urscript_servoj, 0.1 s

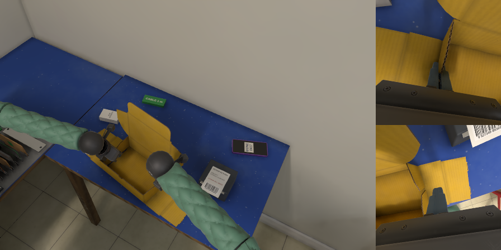R joints 80 45 -90 120 -112 85 -100, 688 -129 100, 21 -1 -98, -7 -100 0, 0. L joints 67 49 -87 121 42 -75 73, 716 162 18, 48 -3 -88, -6 -100 0, 2. Torso joints 659. Base. Camera 247 -460 1154, 53 33 -78, 57 -82 5
servoj([1.3944, 0.7866, -1.5690, 2.0915, -1.9527, 1.4823, -1.7533]) # right
rq_move(255) # right
servoj([1.1618, 0.8615, -1.5115, 2.1042, 0.7316, -1.3155, 1.2732]) # left
rq_move(250) # left
set_torso([0.659])
set_base([0.000, 0.000, 0.0000])

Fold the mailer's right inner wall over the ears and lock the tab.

servoj([1.3756, 0.8672, -1.5646, 2.0623, -1.8469, 1.4722, -1.8851]) # right
servoj([1.1530, 0.8549, -1.5192, 2.0959, 0.7153, -1.3189, 1.2852]) # left
rq_move(255) # left
set_torso([0.658])
set_base([0.000, 0.000, 0.0002])
